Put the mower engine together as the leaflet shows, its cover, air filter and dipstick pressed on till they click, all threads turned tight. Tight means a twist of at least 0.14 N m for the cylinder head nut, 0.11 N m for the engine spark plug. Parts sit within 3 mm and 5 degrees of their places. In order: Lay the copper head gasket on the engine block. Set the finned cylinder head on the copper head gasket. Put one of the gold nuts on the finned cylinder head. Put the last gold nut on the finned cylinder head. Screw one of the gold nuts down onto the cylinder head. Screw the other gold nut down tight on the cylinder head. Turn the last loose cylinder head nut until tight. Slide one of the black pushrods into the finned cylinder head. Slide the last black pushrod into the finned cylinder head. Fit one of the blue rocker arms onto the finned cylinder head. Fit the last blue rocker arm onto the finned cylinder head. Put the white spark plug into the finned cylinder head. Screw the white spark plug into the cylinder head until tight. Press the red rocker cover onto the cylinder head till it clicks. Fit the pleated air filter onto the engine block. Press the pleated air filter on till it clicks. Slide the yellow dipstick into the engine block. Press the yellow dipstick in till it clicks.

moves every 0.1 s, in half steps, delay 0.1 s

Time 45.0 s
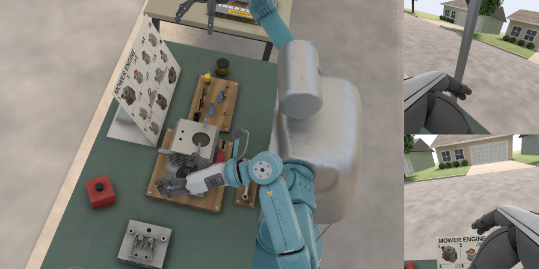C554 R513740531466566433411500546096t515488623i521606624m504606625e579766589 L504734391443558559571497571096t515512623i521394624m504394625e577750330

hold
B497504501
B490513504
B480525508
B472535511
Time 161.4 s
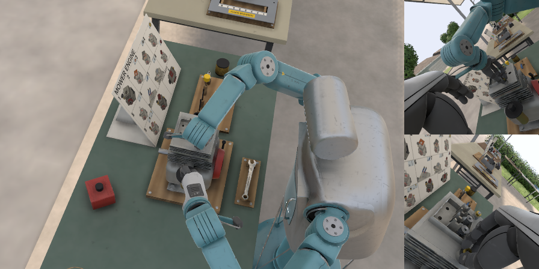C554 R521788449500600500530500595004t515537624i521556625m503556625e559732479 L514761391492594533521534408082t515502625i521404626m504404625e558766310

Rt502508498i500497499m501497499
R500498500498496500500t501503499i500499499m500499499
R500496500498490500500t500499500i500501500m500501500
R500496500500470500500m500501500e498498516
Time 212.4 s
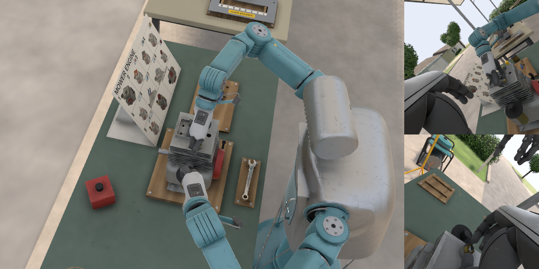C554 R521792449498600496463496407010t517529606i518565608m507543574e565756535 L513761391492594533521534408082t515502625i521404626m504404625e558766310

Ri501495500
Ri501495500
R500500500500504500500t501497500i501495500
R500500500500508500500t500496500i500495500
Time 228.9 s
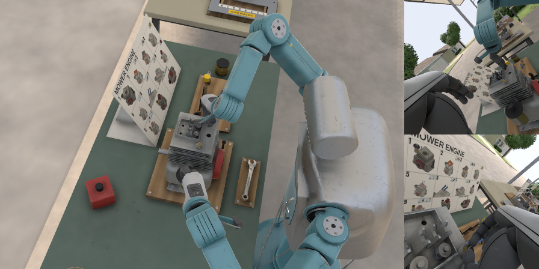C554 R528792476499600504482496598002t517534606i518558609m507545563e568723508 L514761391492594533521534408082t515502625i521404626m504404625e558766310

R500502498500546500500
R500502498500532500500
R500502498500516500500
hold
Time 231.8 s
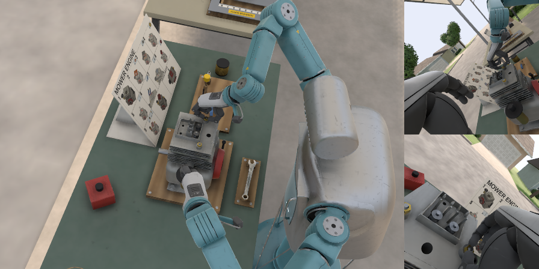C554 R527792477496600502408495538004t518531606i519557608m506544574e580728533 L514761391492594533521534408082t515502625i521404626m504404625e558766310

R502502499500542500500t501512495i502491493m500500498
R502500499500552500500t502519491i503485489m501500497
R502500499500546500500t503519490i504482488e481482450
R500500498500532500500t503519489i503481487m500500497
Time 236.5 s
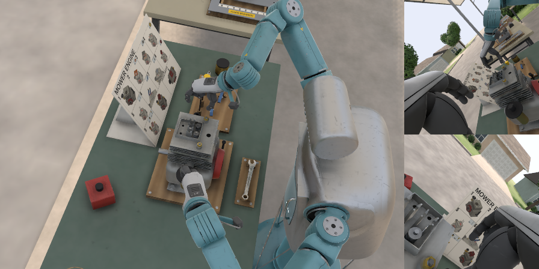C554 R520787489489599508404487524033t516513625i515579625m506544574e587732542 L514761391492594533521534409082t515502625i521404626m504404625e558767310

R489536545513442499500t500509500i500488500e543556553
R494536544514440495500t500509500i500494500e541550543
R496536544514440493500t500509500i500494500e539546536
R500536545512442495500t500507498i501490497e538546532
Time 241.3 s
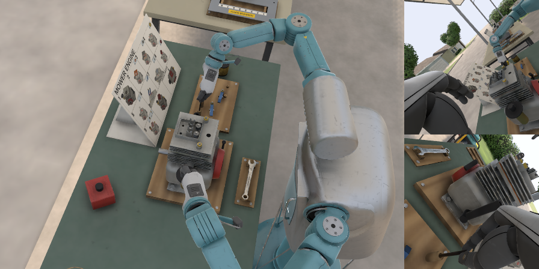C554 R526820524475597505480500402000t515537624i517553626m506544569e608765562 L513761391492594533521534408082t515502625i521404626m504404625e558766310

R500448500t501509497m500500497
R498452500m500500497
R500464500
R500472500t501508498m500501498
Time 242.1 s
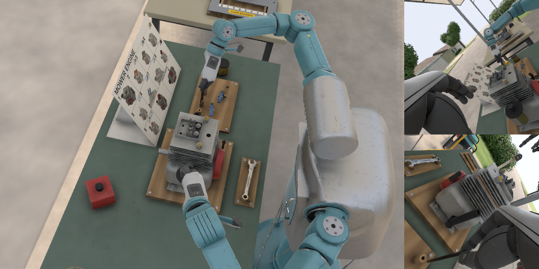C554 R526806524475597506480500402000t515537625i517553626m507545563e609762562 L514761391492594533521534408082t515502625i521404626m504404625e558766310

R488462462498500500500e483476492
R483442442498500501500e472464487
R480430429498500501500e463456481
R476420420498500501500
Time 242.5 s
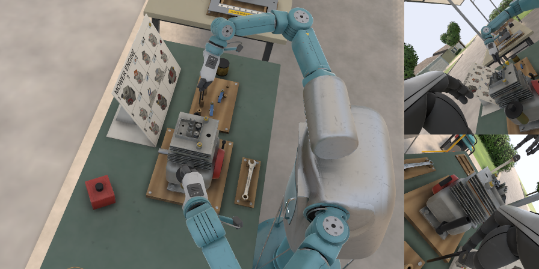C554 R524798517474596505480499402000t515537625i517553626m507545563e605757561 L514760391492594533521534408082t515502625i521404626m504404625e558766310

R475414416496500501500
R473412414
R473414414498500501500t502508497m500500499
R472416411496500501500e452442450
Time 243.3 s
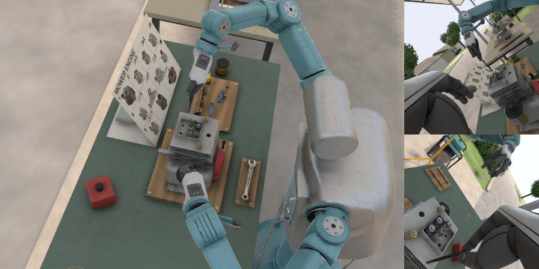C554 R513763479473596501480495402000t516537624i517553626m507545563e584735542 L514760391492594533521534408082t515502625i521404626m504404625e558766310

R479486433
R483496451498500501500
R488500464
R494500482
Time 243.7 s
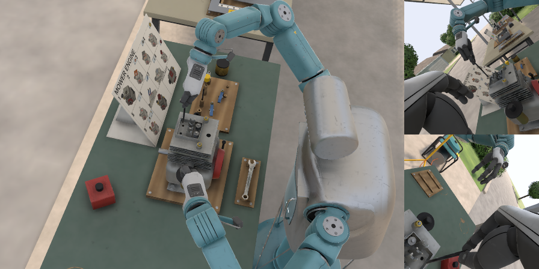C554 R508759464473596499480493402000t516537624i517553626m507545563e577730532 L514761391492594533521534408082t515502625i521404626m504404625e558766310

R499500496
R500500500
hold
R500502500
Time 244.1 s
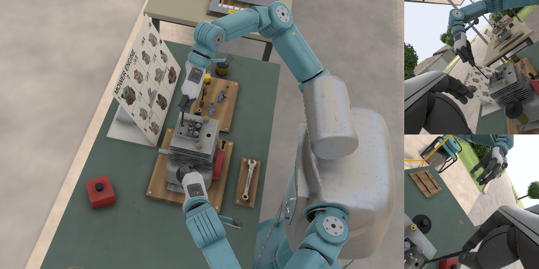C554 R507759462472596498480493402000t516537624i517553626m507545563e576730531 L514761391492594533521534408082t515502625i521404626m504404625e558766310

R500514502498500500500
R499526504e502506509
R497532503497502497500
R498532501
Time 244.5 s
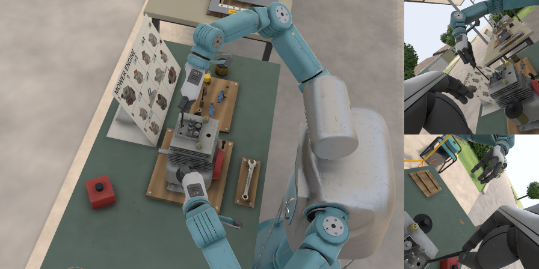C554 R507762462473596498480492402000t516537624i517553626m507545563e576731532 L513761391492594533521534408082t515502625i521404626m504404625e558766310

R498530501
R500522502498500500500
R500516500
R500512500
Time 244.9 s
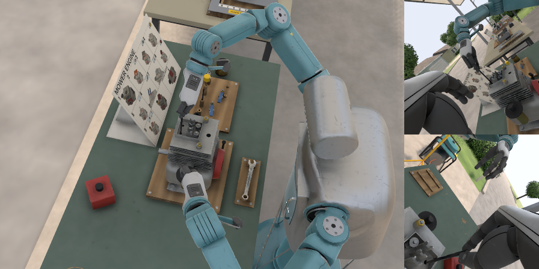C554 R507768462474596496479490403000t516537624i517553626m507545563e575734534 L513761391492594533521534408082t515502625i521404626m504404625e558766310

R500508500
hold
hold
hold
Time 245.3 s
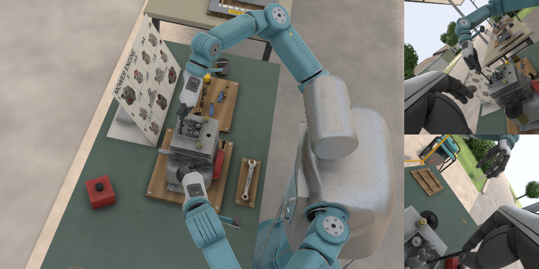C554 R507770462474596496479490403000t516537624i517553626m507545563e575735534 L513761391492594533521534408082t515502625i521404626m504404625e558766310

R500516500
R500532500
R500546500e499510506
R502556500502498499500
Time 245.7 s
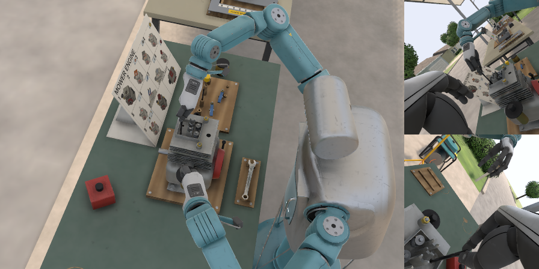C554 R507773462474596496479490403000t516537624i517553626m507545563e575736535 L514761391492594533521534408082t515502625i521404626m504404625e558766310

R502556500
R500552500500500500500
R500540500
R500528500
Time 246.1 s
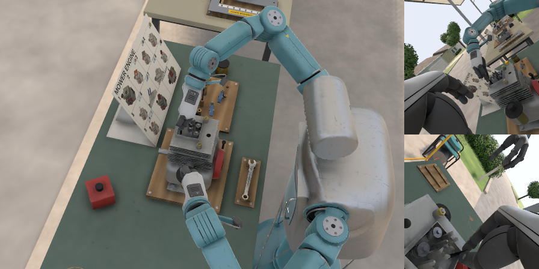C554 R507785462474597497479491403000t516537624i517553626m507545563e574740536 L513761391492594533521534408082t515502625i521404626m504404625e558766310

R500516500
Rt503508498
hold
hold
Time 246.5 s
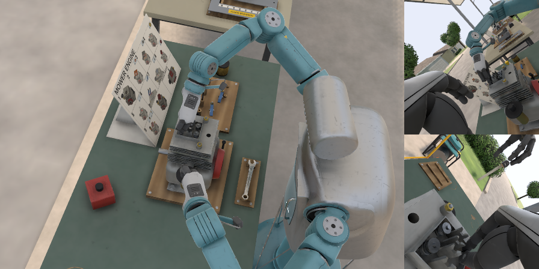C554 R507789462474597496479491403000t516537624i517553626m507545563e573741537 L514761391492594533521534408082t515502625i521404626m504404625e558766310

Rt501504499i500496499
Rt499500500i500501500
Rt499499500
Rt499498500i500501500
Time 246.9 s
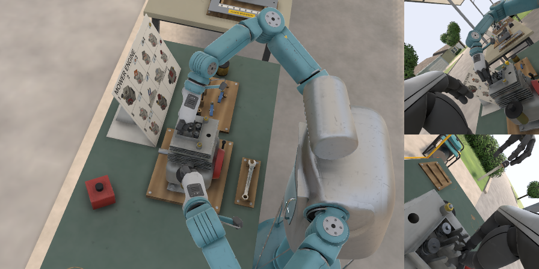C554 R507789462474597496479491403000t516537624i517554626m507545563e573741537 L514761391492594533521534408082t515502625i521404626m504404625e558766310

Rt500498499i500504500
Rt500498499i499505500
Rt500494500i498512499m500499504
Rt500495500i498513498m500499506
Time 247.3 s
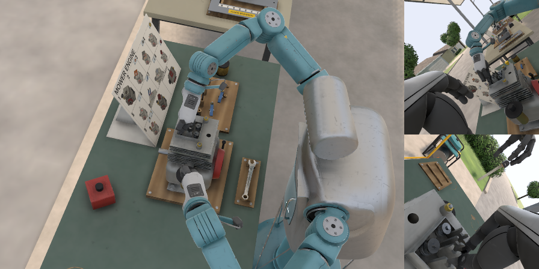C554 R507789462474597496479491403000t515534624i517553626m507545563e573741537 L514761391492594533521534408082t515502625i521404626m504404625e558766310

Rt500498500i499509497m500500506
Rt500502500i499508499m500500503
R500492498i499506501m500500502
R500476498m500500502e503486495
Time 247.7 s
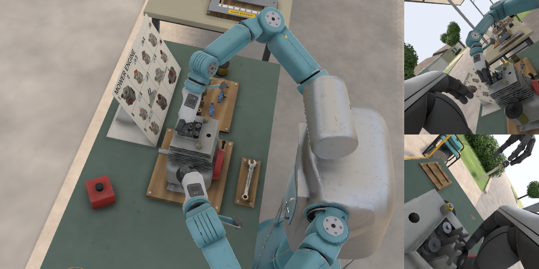C554 R507789463474597496479491403007t515531624i516560623m507544569e573741537 L514761391492594533521534408082t515502625i521404626m504404625e558766310

R500464500i499504502m500500502e504482493
R500460500i500498501m500500502e504480491
R500468500i500496501m500500502e503488495
R500484500m499500502
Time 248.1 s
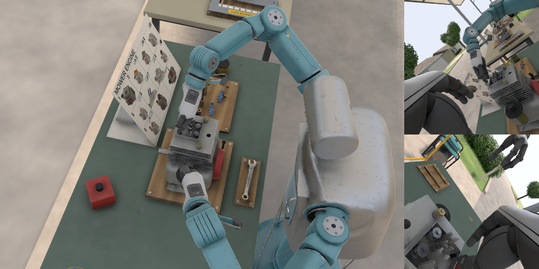C554 R507782462474597496479491403008t515532624i515566625m507544571e574738536 L514761391492594533521534408082t515502625i521404626m504404625e558766310

Ri500497500m499500502
Rm500500502
hold
R503502513t500499500i500501500
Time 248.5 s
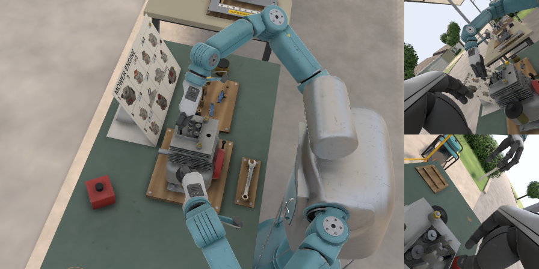C554 R507780462474597496479491403005t515532624i515562625m506544574e574738536 L514761391492594533521534408082t515502625i521404626m504404625e558766310

R509502533501504502500i500501500
R518506556501506502500
R525510578503508505500e552512549
R527524593503510505500e563520556
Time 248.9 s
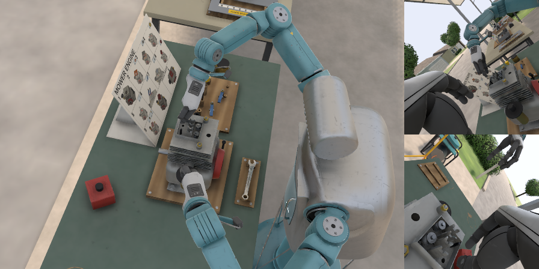C554 R509781471472596498476491403006t515531624i515562625m507544574e579739541 L514761391492594533521534409082t515502625i521404626m504404625e558766310

R530536600503510503500e566534559
R531548602506510501500e567542555
R531554602506510501500e567546549
R530556600504510499500e564550542
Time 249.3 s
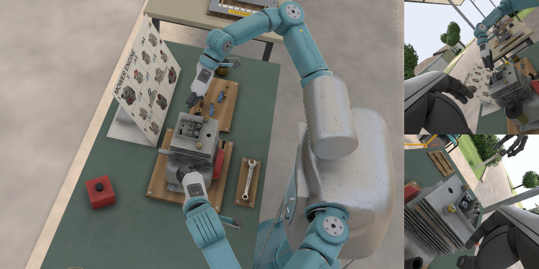C554 R516789493470595503469493405007t515531624i515562625m507544574e593746553 L514761391492594533521534409082t515502625i521404626m504404625e558767310

R528558599505510497500e562544533
R528560599505510497500
R528556599505510497500
R527554595503510495500
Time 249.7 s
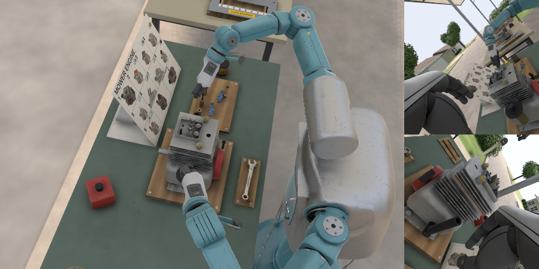C554 R522802515471595508462496408007t515531624i515562625m507544574e607756561 L513761391492594533521534409082t515502625i521404626m504404625e558766310

R525550586503510495500
R521544575503508495500
R516538561501506496500
R511534542501504496500
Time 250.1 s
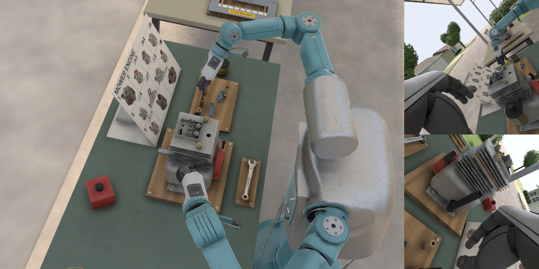C554 R528812533475596511456499410007t515531624i515562625m507544574e616765564 L514761391492594533521534409082t515502625i521404626m504404625e558766310

R505530522
R502522509
hold
R500502500
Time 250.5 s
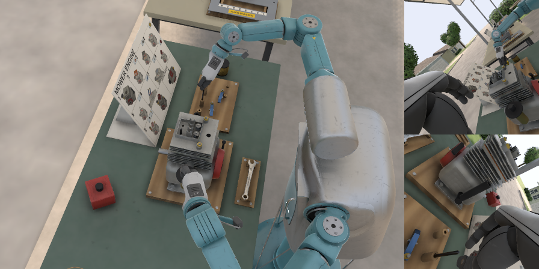C554 R529818538476596512455500411007t515531624i515562625m507544574e618767564 L513761391492594533521534408082t515502625i521404626m504404625e558766310

hold
hold
R500512498500502500500
R500524498
R502526499
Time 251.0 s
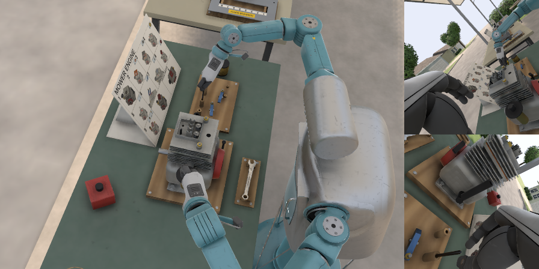C554 R529820537477596512454500411007t515531624i515562625m507544574e618767564 L514761391492594533521534408082t515502625i521404626m504404625e558766310

R502520499
R500510498
hold
R500500500
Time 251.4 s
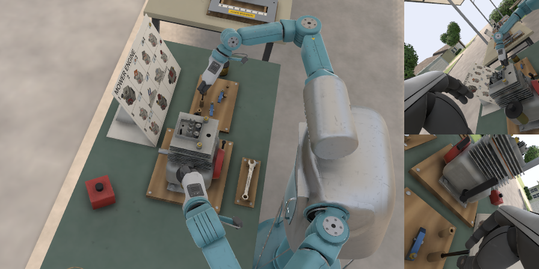C554 R529823537476596512454500411007t515531624i515562625m507544574e618768564 L514761391492594533521534408082t515502625i521404626m504404625e558766310

hold
Rt500502500i500498500
Rt500505500i501495500
hold
Rt500504500i501495500
Rt500504500i500495500
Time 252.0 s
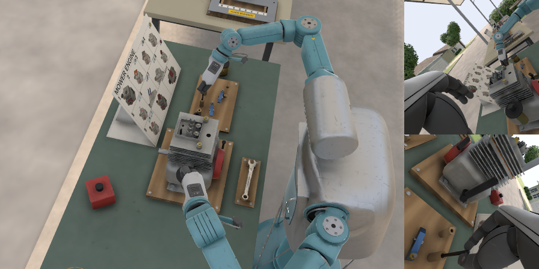C554 R529823537476596512454500411000t515536624i516558625m507544574e618768564 L514761391492594533521534408082t515502625i521404626m504404625e558766310

Rt500504500i500495500
Rt500501500i500497500
Rt500503498i501496498m500500499
Rt501508497i502492497m500500497
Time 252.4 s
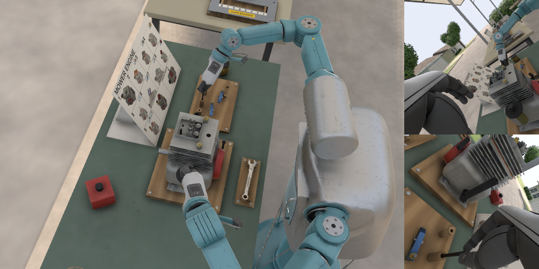C554 R529823537476596512454500411000t515537625i516555626m507544574e618768564 L514761391492594533521534408082t515502625i521404626m504404625e558766310

Ri501493497
R500498500m500500497
R500486500m500500497
R500472500m500500497
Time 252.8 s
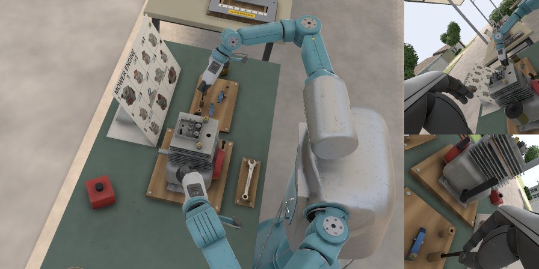C554 R529823537477596512454500411000t515538624i516554625m507544571e618768564 L513761391492594533521534408082t515502625i521404626m504404625e558766310

R500458500m500500497
R500448500
R500448500m500500497
R500452500
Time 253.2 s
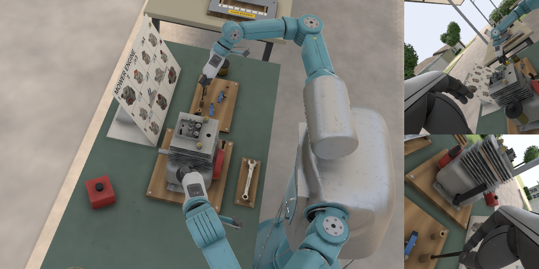C554 R529813537476596512454500411000t515538624i516554625m507544567e619767564 L514761391492594533521534408082t515502625i521404626m504404625e558766310

R500462500m500500497
R500472500
R500486500m500501497
hold
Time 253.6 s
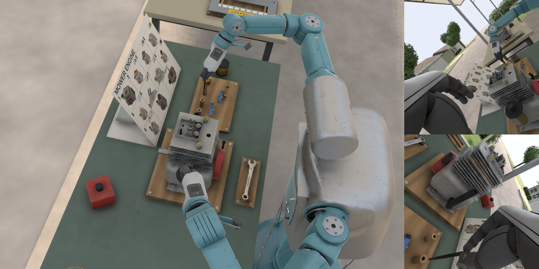C554 R529806537476596512454500411000t515538624i516554625m507544564e619766564 L514761391492594533521534408082t515502625i521404626m504404625e558766310

hold
hold
hold
hold
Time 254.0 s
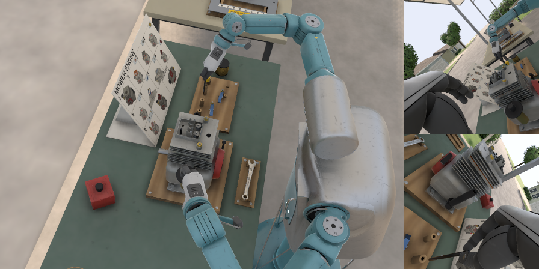C554 R529806537476596512454500411000t515538624i516554625m507545563e618766564 L514761391492594533521534408082t515502625i521404626m504404625e558766310

R500502500
hold
hold
hold
R494484480
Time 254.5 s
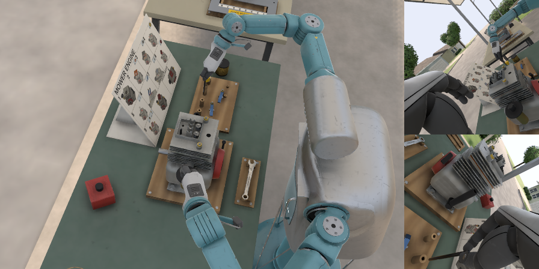C554 R529806537476596512454500411000t515538624i516554625m507545563e618766564 L514761391492594533521534408082t515502625i521404626m504404625e558766310

R488466456
R481450434
R476438418e458456488
R472430409498500501500e449444482
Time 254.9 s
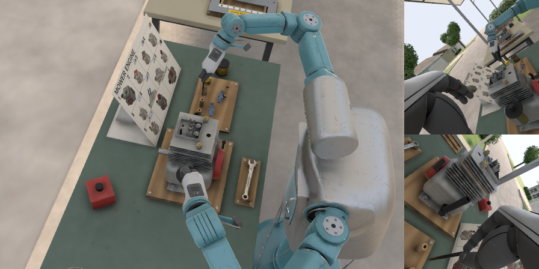C554 R527800529477596512454500411000t515538624i516554625m507545563e614762563 L514761391492594533521534408082t515502625i521404626m504404625e558766310

R469424404e446442477
R470424400498500501500e441440470
R470424400e441436461
R470424400498500501500e443434454
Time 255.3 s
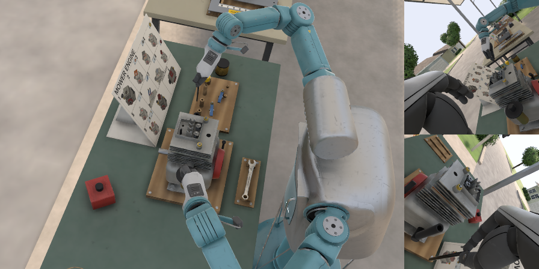C554 R520784508476596511454499411000t515538624i516554625m507545563e602750558 L513760391492594533521534408082t515502625i521404626m504404625e558766310

R470426400
R471434405
R474444412498500501500
R477456423e463460448
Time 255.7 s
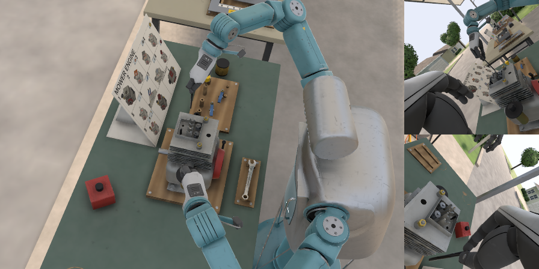C554 R514768487476596511454498411000t515538624i516554625m507545563e590736547 L514761391492594533521534408082t515502625i521404626m504404625e558766310

R480466436499498504500e472466454
R485476451
R490484465
R494492482
